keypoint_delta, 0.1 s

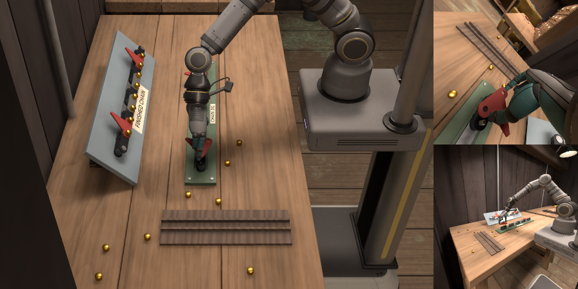R -39 907 986, -1 100 0, -7 0 -100, 36, tips 13 6 105, 12 70 105, 5 38 53. Base. Camera 984, 0 67 74, 100 0 0

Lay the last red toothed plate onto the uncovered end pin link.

R494508550489500481514499513t500514499i501486499m500500500 B500500500
